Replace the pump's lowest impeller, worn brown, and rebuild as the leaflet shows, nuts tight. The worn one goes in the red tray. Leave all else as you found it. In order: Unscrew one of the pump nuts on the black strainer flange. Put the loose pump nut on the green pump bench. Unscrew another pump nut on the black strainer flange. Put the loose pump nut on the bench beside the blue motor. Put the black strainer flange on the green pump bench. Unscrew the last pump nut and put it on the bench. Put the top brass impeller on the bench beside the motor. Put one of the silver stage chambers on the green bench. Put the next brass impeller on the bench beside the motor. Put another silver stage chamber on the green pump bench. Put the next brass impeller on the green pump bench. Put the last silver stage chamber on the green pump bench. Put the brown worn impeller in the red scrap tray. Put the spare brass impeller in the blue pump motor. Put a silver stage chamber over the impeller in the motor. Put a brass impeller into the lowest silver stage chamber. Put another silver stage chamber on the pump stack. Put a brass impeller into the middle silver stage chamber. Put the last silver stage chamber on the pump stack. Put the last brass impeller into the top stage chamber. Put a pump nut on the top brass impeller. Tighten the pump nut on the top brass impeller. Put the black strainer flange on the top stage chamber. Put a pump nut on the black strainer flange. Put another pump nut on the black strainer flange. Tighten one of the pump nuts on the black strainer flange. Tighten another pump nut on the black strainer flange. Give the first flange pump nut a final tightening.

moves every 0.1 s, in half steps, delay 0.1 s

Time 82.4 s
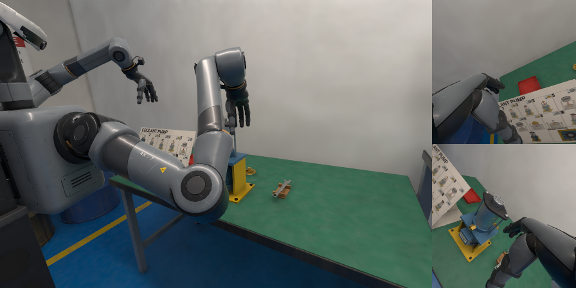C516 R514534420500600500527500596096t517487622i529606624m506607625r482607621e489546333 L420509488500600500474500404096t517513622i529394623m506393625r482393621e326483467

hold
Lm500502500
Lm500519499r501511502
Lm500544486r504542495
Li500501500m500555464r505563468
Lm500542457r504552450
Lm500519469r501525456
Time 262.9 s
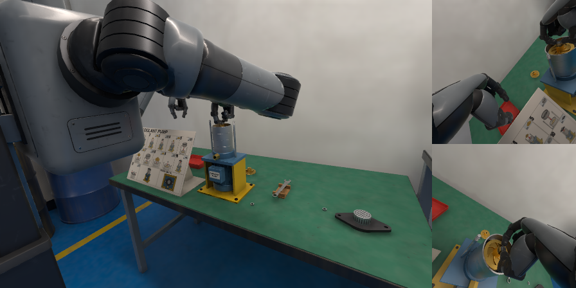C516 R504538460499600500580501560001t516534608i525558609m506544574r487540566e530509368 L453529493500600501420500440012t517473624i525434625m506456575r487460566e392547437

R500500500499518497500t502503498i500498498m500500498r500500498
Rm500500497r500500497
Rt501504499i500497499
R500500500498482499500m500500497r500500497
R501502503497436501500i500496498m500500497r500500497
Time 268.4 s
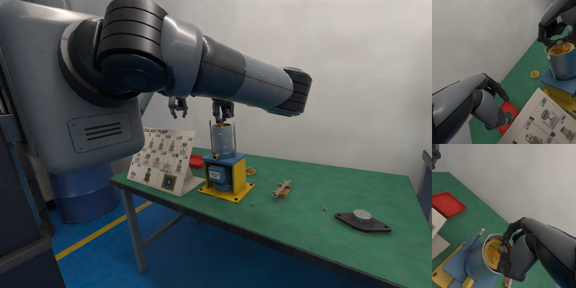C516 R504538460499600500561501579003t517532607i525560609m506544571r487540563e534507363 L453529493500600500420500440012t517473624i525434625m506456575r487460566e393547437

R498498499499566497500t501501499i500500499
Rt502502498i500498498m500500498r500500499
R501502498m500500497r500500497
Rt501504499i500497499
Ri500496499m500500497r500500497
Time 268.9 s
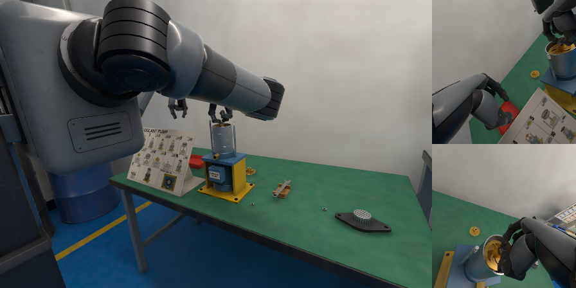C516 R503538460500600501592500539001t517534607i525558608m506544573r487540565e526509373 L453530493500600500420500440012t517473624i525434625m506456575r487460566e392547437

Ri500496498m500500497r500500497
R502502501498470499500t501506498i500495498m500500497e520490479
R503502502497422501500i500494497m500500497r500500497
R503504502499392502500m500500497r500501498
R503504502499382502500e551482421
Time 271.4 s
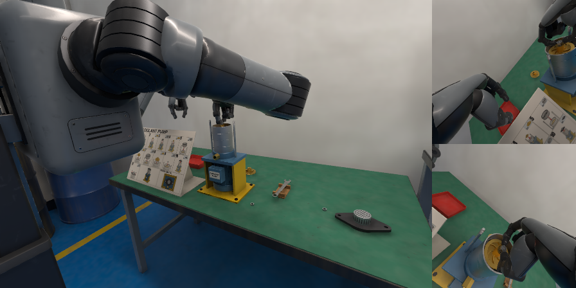C516 R504539460499600499562501579003t517532607i525560609m506544569r487541561e533508363 L453530493500600500420500440012t517473624i525434625m506456575r487460566e392547437

R497498501500562496500t501502499i500499499r500500501
Rt502506497i500496497m500500498r500500498
Rt502510495i500493495m500500497r500500497
R501498498500498500500r500500497
R501500498500496500500t502507497i500494497m500500497r500500497
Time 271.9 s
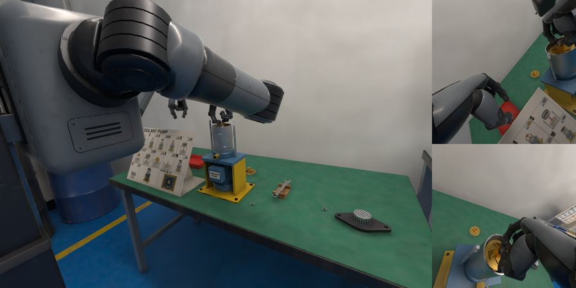C516 R503538460500600500592500540000t517534607i525558608m506544573r487540565e525511373 L453530493500600500420500440012t517473624i525434625m506456575r487460566e392547437

R500500500500486500500t502508497m500500497r500500497
R502500501497450501500t501505498i500496498m500500497r500500497
R503500502497412501500t501504499m500500497r500500497e550482437
R503500502499396502500t501505498m500500497
R502500504501392503500t501506498m500500497r500501497
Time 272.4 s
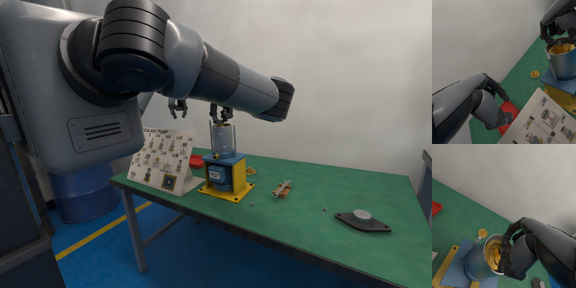C516 R503538460500600499571500570000t517534607i525558609m506544568r487540560e531509366 L453530493500600500420500440012t517473624i525434625m506456575r487460566e392547437

R501500503501392503500t501507497i499494497m500500497
R501500503499392502500t501508497m500500497
R500500504499394502500t502509497i500492496m500501498r500501499
R498500503501396503500t502509496i499491495
R498498503501398503500r500501499
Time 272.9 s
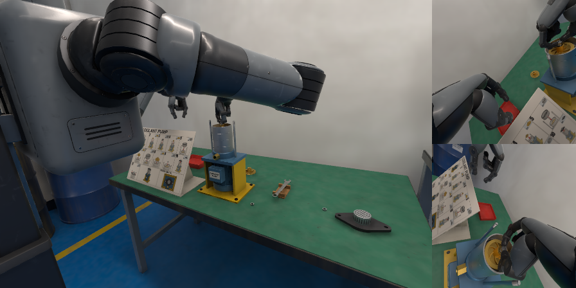C516 R504538461501600499479501598000t517535607i525558609m506544564r487541557e539504354 L453530493500600500420500440012t517473624i525434625m506456575r487460566e392547437

R496498502501400503500t502510496i499490495
R496496502501430503500
R496494502501464503500
R497494501499484502500
R500494500497490501500
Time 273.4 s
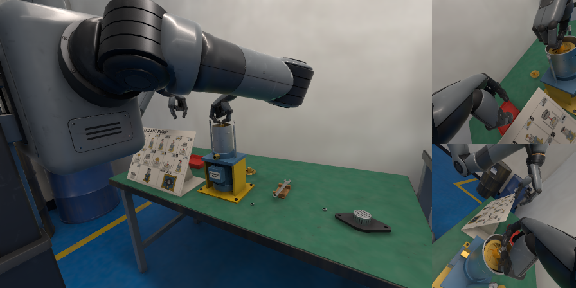C516 R503538462500600501420500560000t517534608i525558609m506545564r486542556e536501362 L453530494500600500420500440012t517473624i525434625m506456575r487460566e392547437

R499496502498492499500t502507497i500493496
R497496501500494500500t502504498i500496497r500501500
R498494499t502505498i500495497
Ri500496497
R500498500
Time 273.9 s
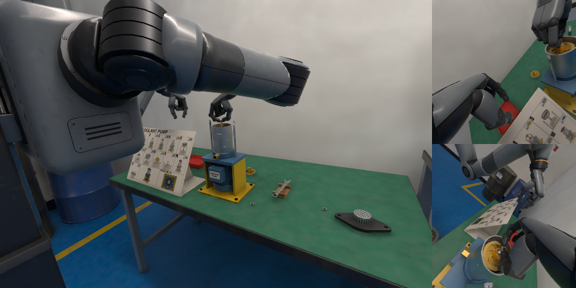C516 R503536462500600500416500555000t517535608i525558609m506545564r486543556e535500364 L453530493500600500420500440012t517473624i525434625m506456575r487460566e392547437

R500498500
Rt501504498
hold
L501498498498502499500
R500490500 L509482494494514499500
R500478500i500496498m500500501r500499501 L523464486487530499500e509468543
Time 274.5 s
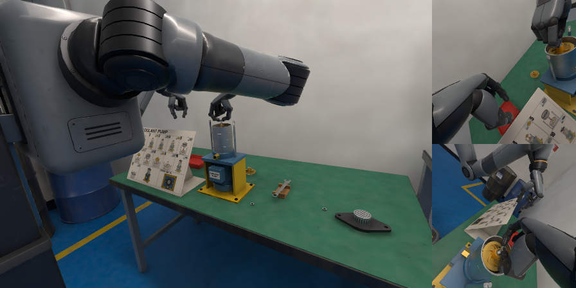C516 R503536462500600500416500555001t517535607i525558609m506545564r486543556e535500364 L453529493500600500419500441012t517473624i525434625m506456575r487460566e393547437

R501472498e503482502 L548468471484540500500e496456556
R501472498 L570482458482542498500e492454551
R515476491500508500500t501503499r500500501 L582492450482544498500e498454546
R533480480500516500500m500500501 L587496446480544497500e503452544
R560494467500520500500 L589498442480544497500e511448544
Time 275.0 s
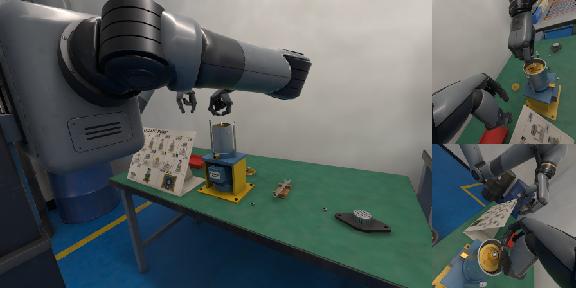C516 R504530461500600500418500557001t517535607i525558609m506545564r486542557e537497363 L467523484498599486404494473012t517473624i525434625m506456575r487460566e393536450

R579508455499520502500 L588500444480546497500e521444539
R591518448499522502500 L587502446479546496500e547454522
R593522447500524500500 L589502447479544496500e572464504
R591526448500526500500 L586506447482540496500
R590528449500526500500 L577510451485538498500
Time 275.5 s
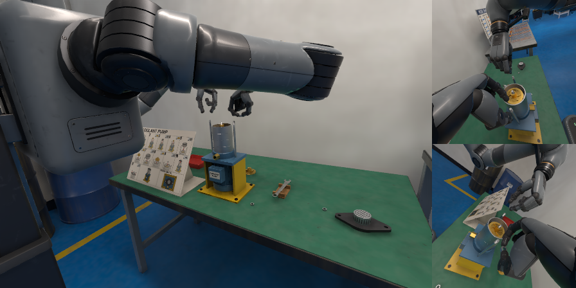C516 R525532449500600500431500572001t517534608i525558609m506545565r486543558e543497346 L491523469490595470402494517012t517473624i525433625m506456575r487460566e404523457

R588536448500526500500 L555518463486534496500
R587540450500528500500 L533524480488530497500
R583548452498530499500 L514518492492518498500
R581554456498530499500e499504452
R576560457500530500500e498502457
